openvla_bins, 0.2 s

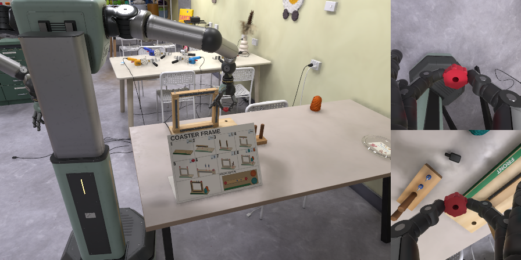R 172 -124 1492, 0 87 49, -91 -20 35, 26, tips 0 -23 145, 23 87 142, 0 20 146, -23 78 145. L -835 -56 1528, -1 75 67, 63 -51 58, 25, tips 0 23 144, 23 -78 145, 0 -20 146, -23 -78 145. Base. Camera 1594, 1 -87 -49

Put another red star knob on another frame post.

124 110 135 129 56 88 22 128 128 128 128 128 128 128 128 128 128 128 128 128 128 128 128 128 128 22 128 128 128 128 128 128 128 128 128 128 128 128 128 128 128
